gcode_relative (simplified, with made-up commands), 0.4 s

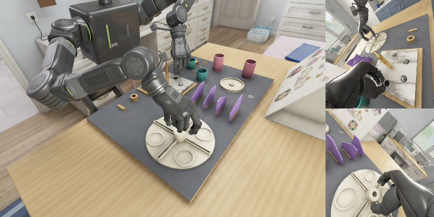R 631 -203 955, 1 0 -100, 96 27 0, 58, tips 15 10 124, 24 83 126, 7 83 126, -10 41 66, -22 40 59. L 416 65 949, 0 1 -100, -71 70 1, 8, tips 16 -35 125, 24 -59 126, 6 -56 125, -10 -43 56, -22 -42 51. Base. Camera 839 -500 1341, -51 55 -66, 76 65 -5

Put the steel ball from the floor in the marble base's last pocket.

T1 G91 G1 X0.0 Y0.0 Z0.0 A0.0 B0.0 C0.0 S58.4
T2 G91 G1 X-2.3 Y-3.8 Z-14.2 A-0.3 B0.1 C-0.3 S0.0
